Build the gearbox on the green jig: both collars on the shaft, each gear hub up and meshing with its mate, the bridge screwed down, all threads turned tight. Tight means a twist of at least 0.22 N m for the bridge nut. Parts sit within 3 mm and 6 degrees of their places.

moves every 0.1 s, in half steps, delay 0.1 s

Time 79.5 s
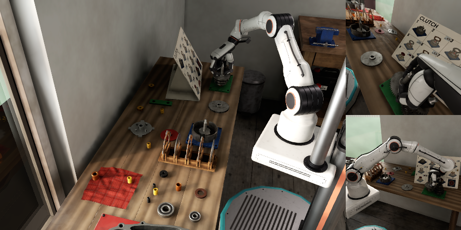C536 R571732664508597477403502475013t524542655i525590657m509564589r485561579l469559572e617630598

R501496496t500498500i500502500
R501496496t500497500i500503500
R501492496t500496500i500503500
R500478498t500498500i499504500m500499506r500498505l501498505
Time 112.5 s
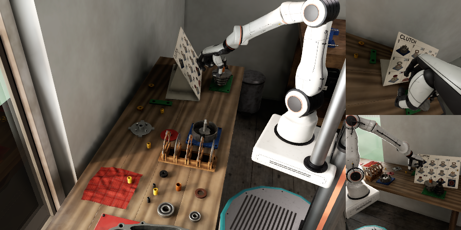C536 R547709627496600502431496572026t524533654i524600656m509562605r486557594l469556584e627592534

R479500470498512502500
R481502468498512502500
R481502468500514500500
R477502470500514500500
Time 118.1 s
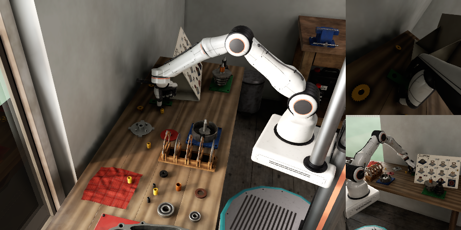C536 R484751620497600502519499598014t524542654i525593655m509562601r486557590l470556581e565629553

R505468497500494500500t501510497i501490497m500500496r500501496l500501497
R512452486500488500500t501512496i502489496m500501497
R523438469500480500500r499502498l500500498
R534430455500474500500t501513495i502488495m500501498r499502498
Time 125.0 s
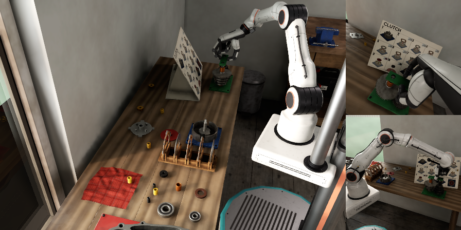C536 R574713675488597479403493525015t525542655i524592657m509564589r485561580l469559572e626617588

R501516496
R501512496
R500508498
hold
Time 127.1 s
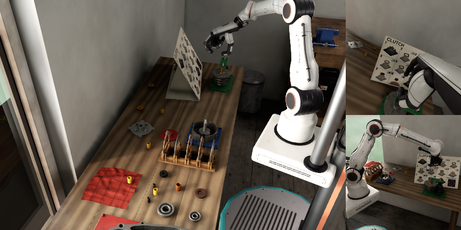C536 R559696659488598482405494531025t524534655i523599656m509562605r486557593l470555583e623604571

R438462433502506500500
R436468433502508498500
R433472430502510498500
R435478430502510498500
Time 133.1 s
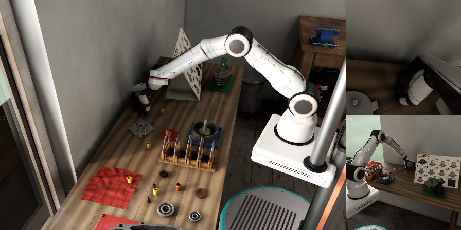C536 R457751604499600502437498577015t524541655i524593657m509562605r486557594l470555584e564629551

Rt502516494i503486493r500500496l501501496
Rt502517494i503484494m500500495r500500496l501501496
R502496500m500500495r500500496l501501497
R502492500m500500496r500501496l500501497
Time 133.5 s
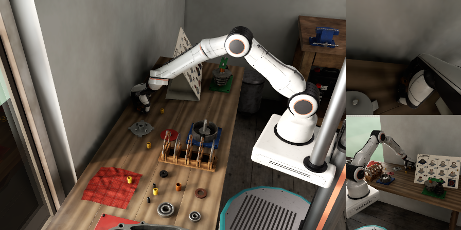C536 R457751604499600502437498577011t525543653i525591655m509561599r486557588l470557579e564629551

R506486499i502484493m500500496r500501496l500501497
R510476500m500500496r499501496l500501497
R527464498m500500496r499501496l500501497
R551452496m500501497l500501497
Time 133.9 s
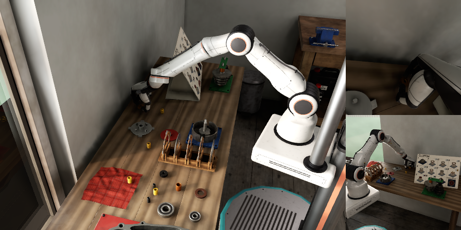C536 R459748604498600502437497577011t525543653i525591656m509561593r486558583l470558575e566627551

R570442495500498500500m500502497r500502497
R578440495498496498500
R585438498498496498500
R585440498m500501499r499502499
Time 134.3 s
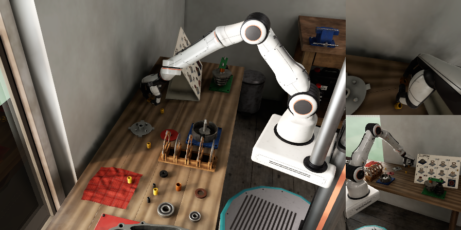C536 R474735603498600502435497576012t525543653i525591656m509563590r486560580l469559572e577614548

R585442498498498498500
R585442500498496498500
R587442502
R586444506498496498500
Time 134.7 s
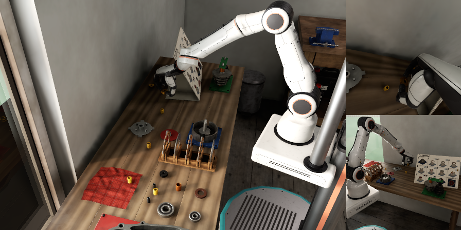C536 R492722603498600502434497575012t525543653i525591656m509564589r485561579l469559572e595602544

R586446508
R587446514498496498500
R588450521499496496500
R588450529501496496500
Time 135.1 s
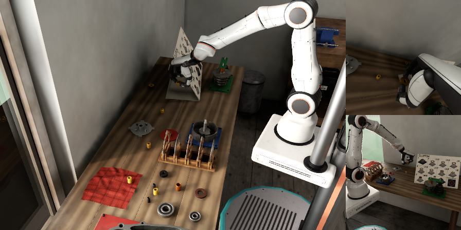C536 R511711605498600502431497573012t525543653i525591656m509564589r485561579l469559572e613595538

R585456540500496498500
R581460552498496498500
R575464561498494498500
R572464569
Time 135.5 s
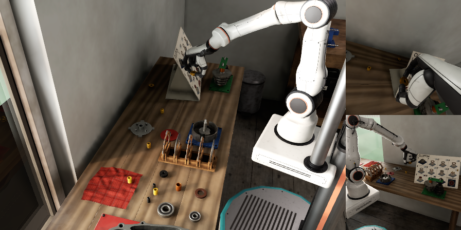C536 R528702615498600502429497570012t525543653i525591656m509564589r485561579l469559572e625592533

R567466570500496498500
R565464572
R565468572500498498500
R567474574500498498500
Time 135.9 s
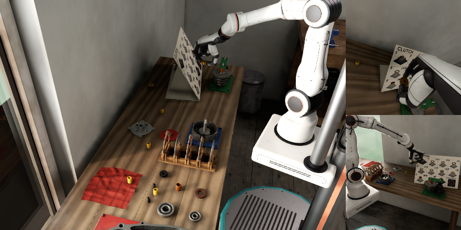C536 R543694630498600502427497568012t525543653i525591656m509564589r485561579l469559572e628592532

R567488574500498498500
R567502574500498498500
R565516574502498498500
R561530571502498498500
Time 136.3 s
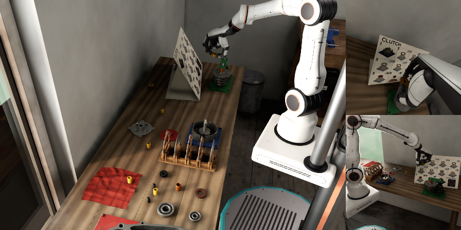C536 R557693647498600501426498567012t525543653i525591656m509564589r485561579l469559572e627593538

R558538566
R553542561502498500500
R541538547502498500500
R529530531
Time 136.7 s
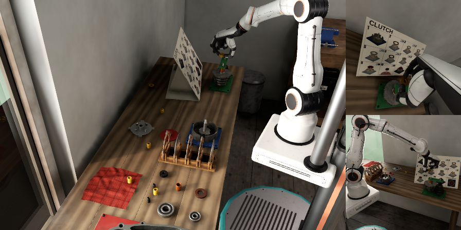C536 R569701662498600501424498566012t525544653i525591656m509564589r485561579l469559572e625595550

R514518514
R507508507502500498500
R502504502
R500502498
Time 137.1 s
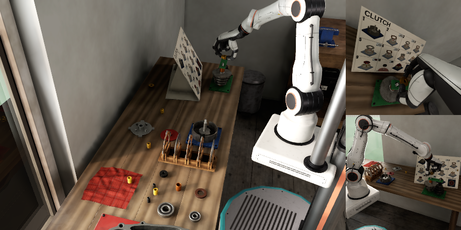C536 R572705665499600501424498565012t525544653i525591656m509564589r485561579l469559572e625597556

hold
hold
R500496498
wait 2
R499498496
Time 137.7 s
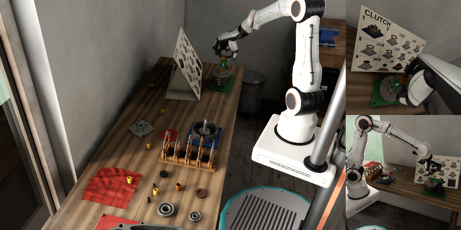C536 R572706665499600502424498565012t525544653i525591656m509564589r485561579l469559572e625597556

hold
hold
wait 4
R500500498
R498504498504500501500
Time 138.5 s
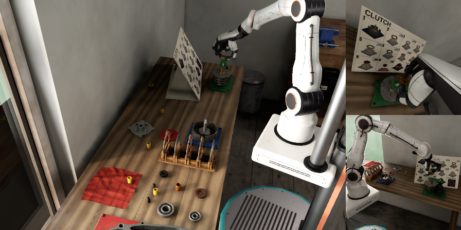C536 R572706665499600502424498565012t525544653i525591656m509564589r485561579l469559572e625597556

R499508496506500499500
R499508496506500499500
R498510498504500499500
R500510498
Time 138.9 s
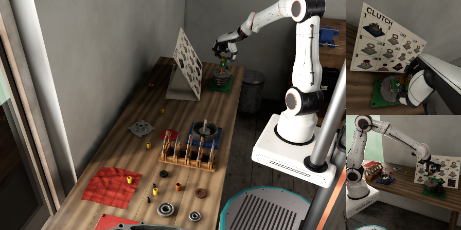C536 R571708665499600505424496565012t525544653i525591656m509564589r485561579l469559572e625597555

R500510498502500498500
R500508498
R501510496502500500500
R500510498
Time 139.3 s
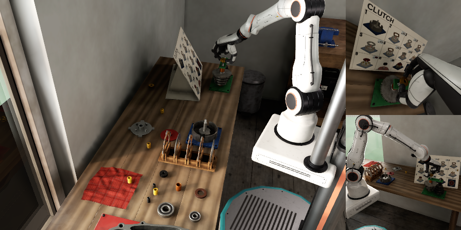C536 R571710665500600507424496565012t525544653i525591656m509564589r485561579l469559572e624597556

R500508498
R500508498
R500508498
R500510498
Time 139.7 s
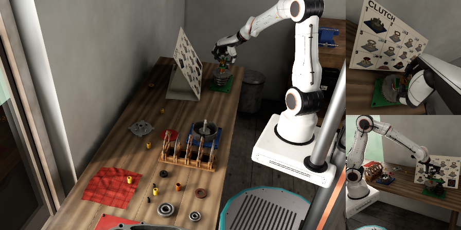C536 R571713665500600507424495565012t525544653i525591656m509564589r485561579l469559572e624597556

R500506498
hold
hold
R500498498493500503500t501513495i502485494
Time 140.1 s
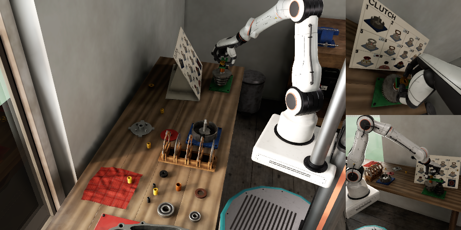C536 R571714665500600507424495565012t525544653i524591656m509564589r485561579l469559572e624598557

R500498500489500504500t500506498i501494498
R499498496491500503500t500499500i500500501
R493498491t500499500i500501500
R483498479t500499500i500501500
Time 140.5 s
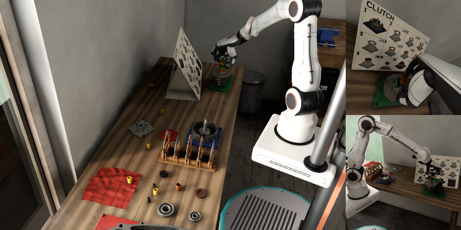C536 R571714664498600501424498565014t524542654i524592657m509564589r485561579l469559572e624598559

R482498473t500498500i500502499
R503498472t500495500i500505500m500499503r500499502l500499502
R527500482t499493501i499506500m500499508r501496505l500498505
R534498506500500500500m500499508r500497509l500498504
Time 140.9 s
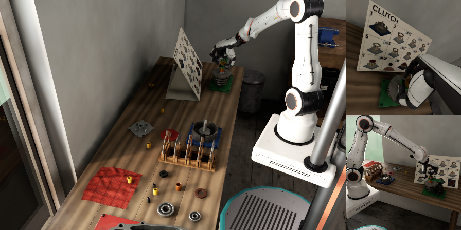C536 R570714659498600501424498566019t524539654i524596656m509563591r485560581l469558573e624597556

R526498525m500500509r500500506l501498507
R538500529t500498500m500500508r500500504l501500505
R545500524t500499500m500499507r500500503l501500504
R506500536i500492498r500500503l501500502
